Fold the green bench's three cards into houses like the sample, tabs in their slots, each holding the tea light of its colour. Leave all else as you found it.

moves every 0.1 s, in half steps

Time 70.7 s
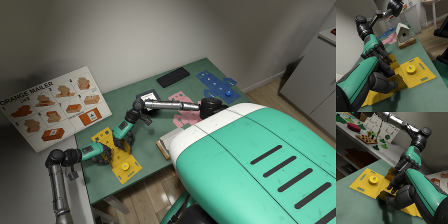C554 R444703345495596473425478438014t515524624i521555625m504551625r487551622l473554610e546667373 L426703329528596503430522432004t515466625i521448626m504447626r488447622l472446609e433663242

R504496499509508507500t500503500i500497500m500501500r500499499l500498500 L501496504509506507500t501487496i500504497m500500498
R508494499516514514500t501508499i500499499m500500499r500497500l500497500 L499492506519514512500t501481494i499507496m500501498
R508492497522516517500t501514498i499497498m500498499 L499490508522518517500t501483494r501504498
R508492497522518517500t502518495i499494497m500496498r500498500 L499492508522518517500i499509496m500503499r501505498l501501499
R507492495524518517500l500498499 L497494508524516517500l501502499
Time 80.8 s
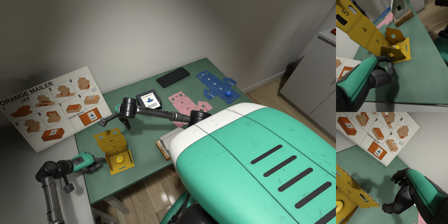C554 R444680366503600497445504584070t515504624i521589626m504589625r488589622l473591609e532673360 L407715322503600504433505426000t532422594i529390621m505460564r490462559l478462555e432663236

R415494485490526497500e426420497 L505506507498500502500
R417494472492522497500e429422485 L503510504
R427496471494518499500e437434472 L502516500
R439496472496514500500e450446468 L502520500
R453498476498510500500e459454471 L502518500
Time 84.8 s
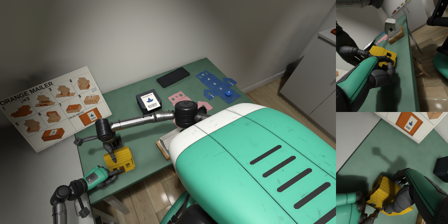C554 R433701335517589458466545582070t515505625i521590626m504590625r488588621l474585610e516654357 L429715309517597518435525428000t532422594i530390621m505460564r490462559l478462555e438666211

Rr500504500l499506498 L491506521
Rm500499500r500502500l499506498 L491502521
L492500519
L492500517
Ri500497500m501498500 L492498515i497499500
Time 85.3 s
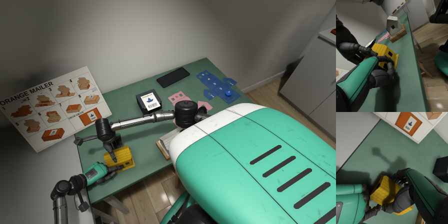C554 R433701335517589459466545583073t515504625i521592625m503592625r488590621l473589609e516654357 L427716314517597518435525429000t532422594i530391622m505460563r490462559l478462555e437667216

Rm501497500 L497498512
Ri500495500m501496500r500499500
Ri500495500 Li496499500
Rm500495500
Ri499495500r500499501 Lm500499501
R503504490508498503500i499494500m500495500 L500500502
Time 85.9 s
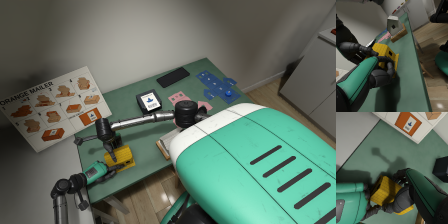C554 R433701335517589459466545583072t515504625i521591625m504591625r488590621l473590609e516654357 L427716314517597518434525429000t532422594i530390622m505460563r490462559l478462555e437668217

R503508488519498508500i500494501m500494501 L500504502i495499499
R504512486523500511500m501495500 L500506502i495499499m500500502
R504512486521500511500m501495500r500499500 L500508502
R504512486519500508500 L500510502i494500500
R503512488517500506500m500495500 L500512502i494501501
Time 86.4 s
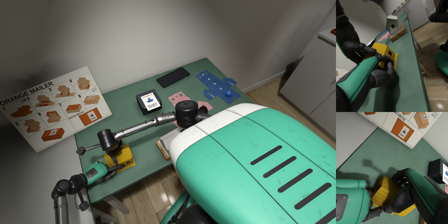C554 R434703335510597476463526589071t515504625i521590625m504590625r488590622l473590609e517655358 L427718314517597518434525429000t532422594i530389620m505460564r490462559l478462555e437668218

R503512488513500506500t500501499 L500510500
R503514490510500503500 L500510500m500499500
R503516492508500503500e500498498 L500508500
R503516494506500501500t501505500i499495500m500495500e498498498
R502514496504500500500m500494500 L497502506
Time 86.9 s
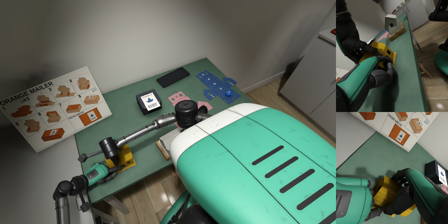C554 R434704334506599485462516591073t514501624i521589626m504590625r488591622l473590609e517654357 L427720314517597518434525429000t532422594i528390622m505459564r490462559l478462555e438669217

Rt501506501r500498500 L495502511
L492500513
Rt502507501i500495500r500497499 L495500511
Rt502509501 L495498507i495498499
Rt502510501 Lm501500499
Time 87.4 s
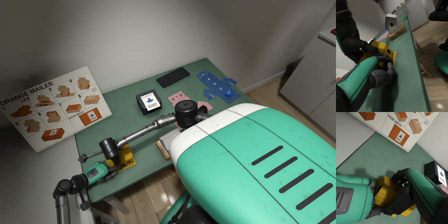C554 R434705334505599486462515591075t514500624i521590625m504590625r487591621l473590609e517655358 L427720315517597518434525429000t532422594i530392622m505459564r490462559l478462555e437669219

Rt503511501m500493500 Li494497499
Rr500496500 Li494497499
R503512494t503508501i500498501m500497500r500500501l499504498 L498498504m500501500
R500504498493500495500t503504502i500503501m500501500r500502501l499507497 L497494492
R500498502485500492500i500504501m500502500r500504501 L495488475i494496498
R497494508485500494500t503502501i500503500m500502500r500504500 L477478455i495496498m499500500
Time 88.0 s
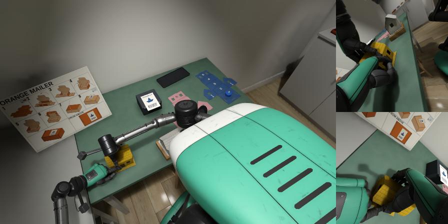C554 R434704334509597480462522590077t517502625i521594626m504593625r487594622l473594608e517654358 L426719312517597518434525429000t532422594i524389621m506460564r490462559l478462555e437668217

R497490512488500497500t501501501i500503500 L459474444i500498499
R497480512m500502500 L438470448i504501501
R497468510504502500500t498496499i500502499m500502500 L428470463i505502501
R502454498515502506500t498495498m500502500 L429472491
R507446489525500511500 L437476518
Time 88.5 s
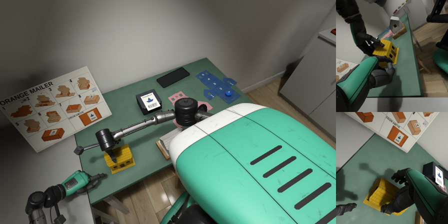C554 R433697336507598483463519591082t516499625i521596625m504595625r487596622l473594607e516652359 L410711303517597518435525428000t532422594i528390621m505460564r490462559l478462555e435664215

R510446483527500511500m500501500 L450480530
R508454485525500509500 L462484530
R505472491 L480492518
R502490496506500503500
hold
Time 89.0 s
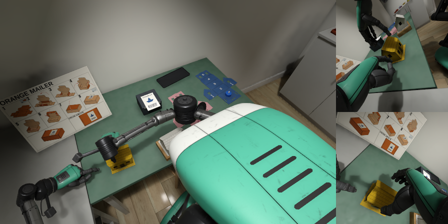C554 R434689334501600497462503592084t515497624i521597625m504596625r487596622l473594607e515648359 L403709308517597518435525428000t532422594i528390621m505460564r490462559l478462555e433663225

L500498500
R500498500t500505500i500496500m500497500r500497500l500497501 L502500502500500502500
R497490508498498498500t500507500i500493500m500495500r500495500 L507506521495500505500e497494510
R494482515496498498500m500495500r500495500 L515514540489500509500
R493476523494500497500i500498500m500499500r500496500 L518516553486498512500
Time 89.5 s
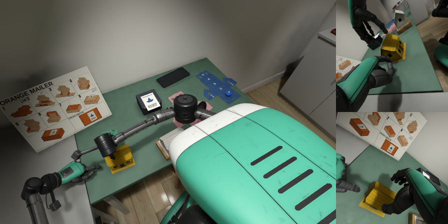C554 R434687336502600495461505592072t516503624i521590625m504591625r487592622l473588609e515647359 L405711313513598513434518427000t532422594i528390621m505460564r490462559l478462555e432663227

R493474525494500497500i500499500m500498500 L520518551486498512500
R491474525494500499500m500498500e501480510 L517514544488498513500
R491476523496498500500 L516512536491500511500
R491480525496498498500 L514512530493500509500
R491482523496500498500 L513512522493500505500
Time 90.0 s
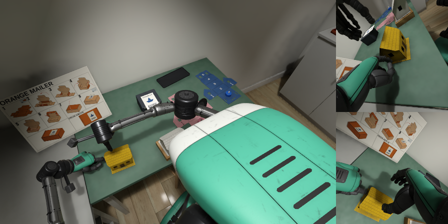C554 R431681342504599491461510591070t516504624i521590625m504590625r487590622l473588609e515643361 L408715323503600504434505425000t532422594i528390621m505460564r490462559l478462555e432663235

R491486523494500499500 L509514511496500503500
R491490521496500500500 L503516504
R493494521496500500500 L500520500
R494498517496500498500 L500520500
R497500512
